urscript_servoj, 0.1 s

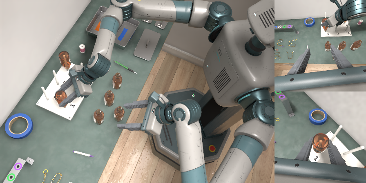R joints 85 24 -82 93 -132 75 -116, 804 -57 116, 67 9 -74, 14 -99 0, 47. L joints 87 44 -54 131 -105 93 53, 577 133 287, 59 -34 -73, -49 -87 1, 70. Torso joints 579. Camera 713 433 1173, -21 -39 -90, -97 23 12
servoj([1.4755, 0.4126, -1.4389, 1.6166, -2.3093, 1.3069, -2.0271]) # right
rq_move(161) # right
servoj([1.5209, 0.7592, -0.9408, 2.2826, -1.8308, 1.6160, 0.9221]) # left
rq_move(115) # left
set_torso([0.579])

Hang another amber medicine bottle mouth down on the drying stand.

servoj([1.4770, 0.4115, -1.4384, 1.6166, -2.3073, 1.3092, -2.0274]) # right
rq_move(115) # right
